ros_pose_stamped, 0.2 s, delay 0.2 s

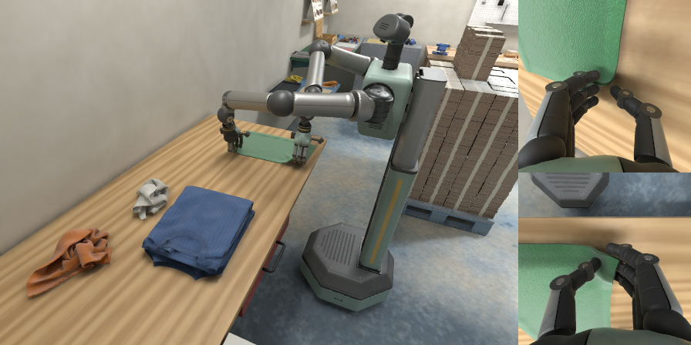R 342 178 901, -1 8 -100, -8 99 8, 7, tips 0 -14 145, 23 11 147, 0 10 145, -23 11 146. L 677 203 899, 2 -41 -91, -6 91 -42, 16, tips 0 18 145, 23 -16 146, 0 -16 146, -23 -16 147. Base. Camera 72 1392 1635, 31 -77 -55, -92 -39 3
right_pose: {position: {x: 0.3416, y: 0.1779, z: 0.9011}, orientation: {x: 0.039, y: -0.998, z: -0.040, w: 0.003}}
right_gripper: {position: 0.0071}
right_thumb: {thumb_x: 0.0000, thumb_y: -0.0144, thumb_z: 0.1446}
right_index: {index_x: 0.0230, index_y: 0.0110, index_z: 0.1465}
right_middle: {middle_x: 0.0000, middle_y: 0.0104, middle_z: 0.1451}
right_ring: {ring_x: -0.0230, ring_y: 0.0110, ring_z: 0.1464}
left_pose: {position: {x: 0.6769, y: 0.2035, z: 0.8986}, orientation: {x: -0.031, y: 0.977, z: -0.213, w: 0.005}}
left_gripper: {position: 0.0156}
left_thumb: {thumb_x: 0.0000, thumb_y: 0.0176, thumb_z: 0.1448}
left_index: {index_x: 0.0230, index_y: -0.0156, index_z: 0.1463}
left_middle: {middle_x: 0.0000, middle_y: -0.0157, middle_z: 0.1462}
left_ring: {ring_x: -0.0230, ring_y: -0.0158, ring_z: 0.1465}
base: {forward: 0.0000, left: 0.0000, turn_left: 0.000}

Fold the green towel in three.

right_pose: {position: {x: 0.3413, y: 0.1833, z: 0.9043}, orientation: {x: 0.039, y: -0.998, z: -0.041, w: 0.003}}
right_gripper: {position: 0.0190}
right_thumb: {thumb_x: 0.0000, thumb_y: -0.0182, thumb_z: 0.1445}
right_index: {index_x: 0.0230, index_y: 0.0176, index_z: 0.1464}
right_middle: {middle_x: 0.0000, middle_y: 0.0168, middle_z: 0.1463}
right_ring: {ring_x: -0.0230, ring_y: 0.0177, ring_z: 0.1463}
left_pose: {position: {x: 0.6760, y: 0.2086, z: 0.9012}, orientation: {x: -0.031, y: 0.979, z: -0.199, w: 0.005}}
left_gripper: {position: 0.0264}
left_thumb: {thumb_x: 0.0000, thumb_y: 0.0227, thumb_z: 0.1448}
left_index: {index_x: 0.0230, index_y: -0.0212, index_z: 0.1463}
left_middle: {middle_x: 0.0000, middle_y: -0.0210, middle_z: 0.1461}
left_ring: {ring_x: -0.0230, ring_y: -0.0210, ring_z: 0.1465}
base: {forward: 0.0000, left: -0.0001, turn_left: 0.000}
